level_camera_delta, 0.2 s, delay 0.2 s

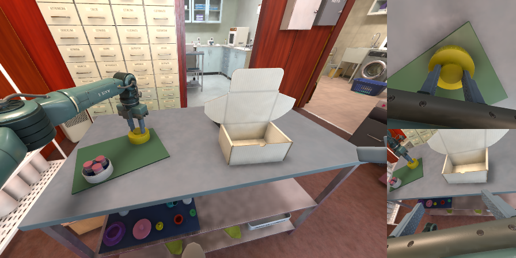R 298 147 164, -41 60 68, 90 15 41, 110. L -246 354 511, 0 100 0, 96 0 -29, 40. Base. Head 0 34. Camera 408, 0 57 83, 100 0 0

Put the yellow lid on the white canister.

L500492500500498500461 B500500500
